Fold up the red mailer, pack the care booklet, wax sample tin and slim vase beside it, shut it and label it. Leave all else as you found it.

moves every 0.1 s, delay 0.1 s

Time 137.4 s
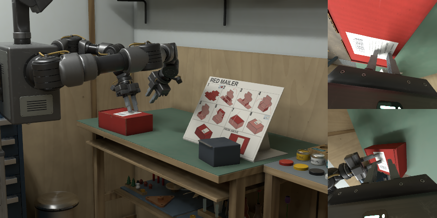C511 R482597800457573553546568443030e485541704 L464615813527591469576500564026e387541852

L499490500
L492479503502500503530e495481500
L480471507505500505500e493473499
L468470511508500507500e488468500
L463471513510500508500e487467499
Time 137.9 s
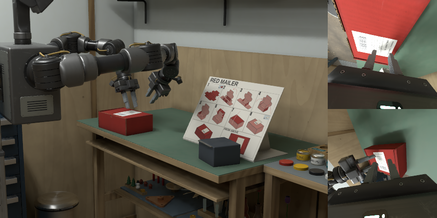C511 R483598800457573553546568443030e485542704 L461609814524593471576500565041e385536851

L469477513509500507500e488470498
L482488508505500505500e495482497
hold
hold
L500500500
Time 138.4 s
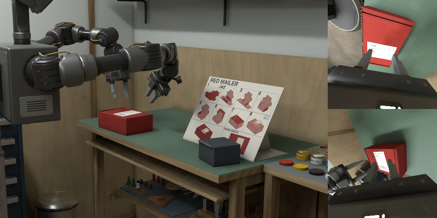C511 R483597800457573553546568443030e485542704 L449600818516597481576500565056e381525851

R500498498500500499540 L498498500500500500540
R499492487500500499540 L489490503500500500540
R499484474500500500540 L480481506500500500540e479485505
R499479465500500500540 L474474508500500500540e471477505
R498477463500500500540 L472472507500500500533e470478504
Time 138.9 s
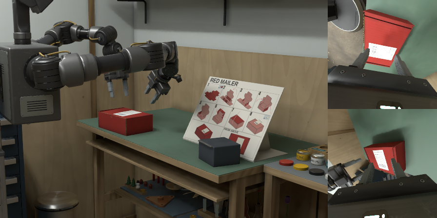C511 R483595796457573553547568443055e488540699 L446597820516597481576500565077e377523852

R498477463500500500540 L472473507e470481503
R498479466 L474476508e472480501
R499486478 L483484506e481484499
hold
hold
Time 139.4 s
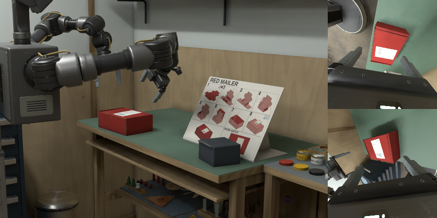C511 R482585780458573553547568443110e494536682 L434585823516597481576500565110e363513853

L501501501
hold
hold
hold
R499499498 L499499499
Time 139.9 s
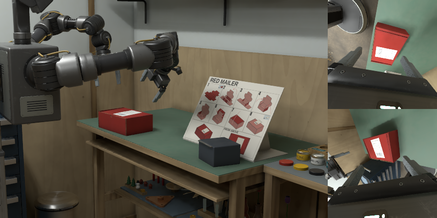C511 R482585780457573553546568443110e494536681 L434585823515597481576500565110e363513853

R499499498
hold
hold
hold
hold
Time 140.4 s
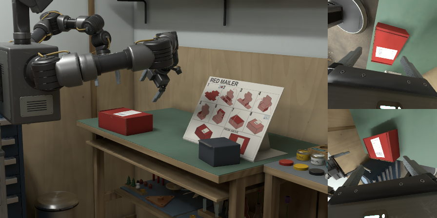C511 R482584779457573553546568443110e494536681 L433585823515597481576500565110e363513853

hold
hold
hold
hold
hold
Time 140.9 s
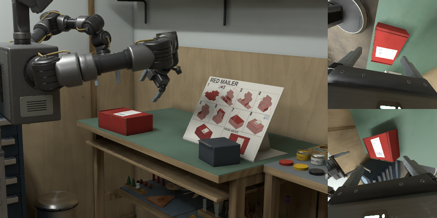C511 R482584779457573553546568443110e494536681 L433585823515597481576500565110e363513853

done
